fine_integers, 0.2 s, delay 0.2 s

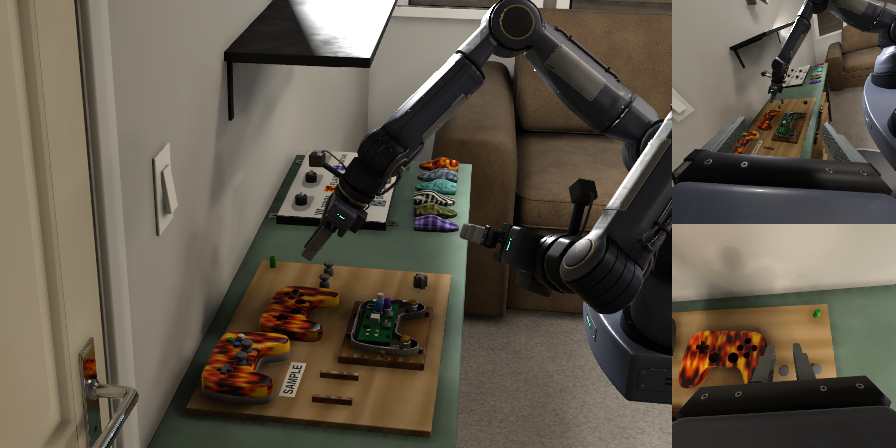R 658 -88 907, 56 2 -83, 4 -100 0, 25. L 323 346 1132, 44 -86 -26, -86 -32 -40, 110. Base. Camera 359 1631 1700, 13 -91 -39, -99 -15 1
65787,-8782,90694,-29941,-542,-9091,2490,32336,34619,113180,16056,-15354,15984,11000,0,0,0

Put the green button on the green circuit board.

72716,-14229,88941,-29921,-873,-9176,2490,32365,34589,113181,16057,-15378,15978,11000,-2,-1,0
